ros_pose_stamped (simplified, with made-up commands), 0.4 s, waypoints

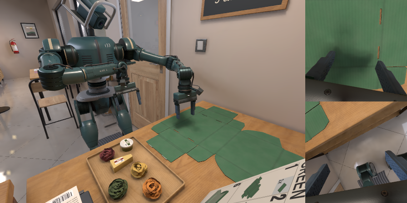R 344 77 906, 26 6 -96, -13 -99 -10, 110. L 558 294 878, 14 -1 -99, -12 -99 -1, 80. Base. Camera 1024 -187 1235, -78 48 -40, 53 85 -2
right_pose: {position: {x: 0.3442, y: 0.0766, z: 0.9056}, orientation: {x: -0.988, y: 0.072, z: -0.130, w: 0.040}}
right_gripper: {position: 0.1100}
left_pose: {position: {x: 0.5580, y: 0.2940, z: 0.8779}, orientation: {x: 0.996, y: -0.062, z: 0.071, w: 0.001}}
left_gripper: {position: 0.0800}
base: {forward: 0.0000, left: 0.0000, turn_left: 0.000}

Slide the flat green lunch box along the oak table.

right_pose: {position: {x: 0.3443, y: 0.0766, z: 0.9055}, orientation: {x: -0.988, y: 0.072, z: -0.130, w: 0.039}}
left_pose: {position: {x: 0.5579, y: 0.2946, z: 0.8780}, orientation: {x: 0.995, y: -0.062, z: 0.072, w: 0.000}}
base: {forward: 0.0537, left: 0.0053, turn_left: 0.089}
